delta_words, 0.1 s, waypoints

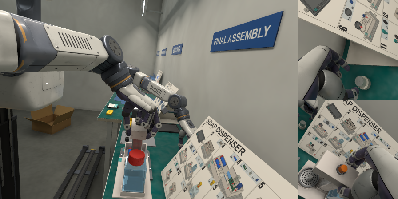R -5 199 449, 0 100 0, 100 0 7, 36, tips 15 21 124, 24 72 125, 6 72 125, -10 43 56, -22 42 51. L 208 369 687, 0 100 0, -63 0 78, 24, tips 15 -20 124, 15 -74 125, 6 -43 74, -9 -41 66, -21 -39 59. Base. Camera 447, 3 22 97, 99 -12 0

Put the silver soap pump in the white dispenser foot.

R up 1 tipaway 0 close 15t503531490i498484496m499486495r500500500l501499501 L down 36 tipaway 0 close 1t500500500i500501500m500499500r500500498l499500499 B500500500
